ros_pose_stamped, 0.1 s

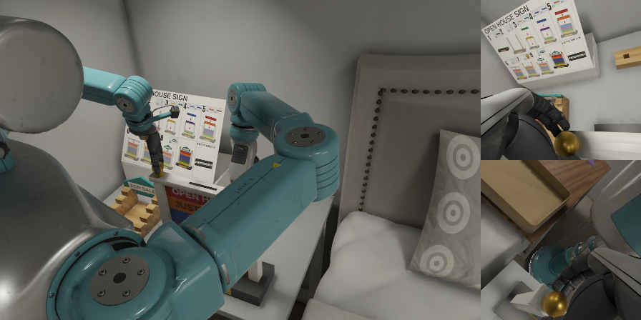R 474 -49 1075, 34 8 -94, -92 -21 -35, 37, tips 15 21 124, 24 72 125, 6 73 125. L 411 216 1075, -20 -27 -94, -57 -75 34, 36, tips 15 -21 124, 24 -72 125, 7 -72 125. Base. Camera -51 -478 1613, 63 55 -55, 63 -78 -6
right_pose: {position: {x: 0.4736, y: -0.0486, z: 1.0750}, orientation: {x: -0.770, y: 0.614, z: -0.108, w: 0.139}}
right_gripper: {position: 0.0367}
right_thumb: {thumb_x: 0.0153, thumb_y: 0.0207, thumb_z: 0.1241}
right_index: {index_x: 0.0239, index_y: 0.0723, index_z: 0.1252}
right_middle: {middle_x: 0.0063, middle_y: 0.0725, middle_z: 0.1248}
left_pose: {position: {x: 0.4112, y: 0.2159, z: 1.0750}, orientation: {x: 0.934, y: -0.315, z: -0.054, w: 0.163}}
left_gripper: {position: 0.0363}
left_thumb: {thumb_x: 0.0152, thumb_y: -0.0210, thumb_z: 0.1242}
left_index: {index_x: 0.0243, index_y: -0.0722, index_z: 0.1249}
left_middle: {middle_x: 0.0067, middle_y: -0.0724, middle_z: 0.1251}
base: {forward: 0.0000, left: 0.0000, turn_left: 0.000}

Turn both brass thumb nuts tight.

right_pose: {position: {x: 0.4736, y: -0.0486, z: 1.0751}, orientation: {x: -0.769, y: 0.614, z: -0.108, w: 0.140}}
right_gripper: {position: 0.0327}
right_thumb: {thumb_x: 0.0152, thumb_y: 0.0239, thumb_z: 0.1241}
right_index: {index_x: 0.0239, index_y: 0.0693, index_z: 0.1252}
right_middle: {middle_x: 0.0062, middle_y: 0.0699, middle_z: 0.1248}
left_pose: {position: {x: 0.4111, y: 0.2157, z: 1.0749}, orientation: {x: 0.933, y: -0.317, z: -0.055, w: 0.163}}
left_gripper: {position: 0.0323}
left_thumb: {thumb_x: 0.0152, thumb_y: -0.0242, thumb_z: 0.1237}
left_index: {index_x: 0.0242, index_y: -0.0696, index_z: 0.1249}
left_middle: {middle_x: 0.0067, middle_y: -0.0694, middle_z: 0.1251}
base: {forward: 0.0000, left: 0.0001, turn_left: 0.000}
